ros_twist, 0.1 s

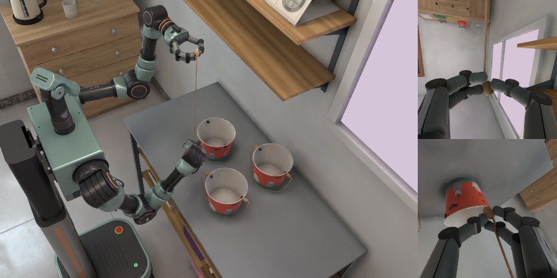R 532 -74 212, 39 63 -67, -64 71 30, 0, tips 0 -7 144, 12 16 148, -12 0 142. L 533 -70 699, 20 -96 -18, 98 20 0, 6, tips 0 13 130, 12 -8 130, -12 -13 131. Base. Camera -13 -1003 1576, 35 53 -77, 86 -51 4

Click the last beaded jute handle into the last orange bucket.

right_twist: {linear: {x: 0.016, y: -0.040, z: 0.052}, angular: {x: 0.12, y: 0.06, z: -0.13}}
right_gripper: {position: 0.000}
right_thumb: {thumb_x: 0.000, thumb_y: 0.000, thumb_z: 0.000}
right_index: {index_x: 0.000, index_y: 0.000, index_z: 0.000}
right_middle: {middle_x: 0.000, middle_y: 0.000, middle_z: 0.000}
left_twist: {linear: {x: 0.018, y: 0.066, z: -0.035}, angular: {x: -0.06, y: 0.03, z: 0.04}}
left_gripper: {position: 0.002}
left_thumb: {thumb_x: 0.000, thumb_y: 0.000, thumb_z: 0.000}
left_index: {index_x: 0.000, index_y: 0.000, index_z: 0.000}
left_middle: {middle_x: 0.000, middle_y: 0.000, middle_z: 0.000}
cmd_vel: {linear: {x: 0.000, y: 0.000}, angular: {z: 0.00}}
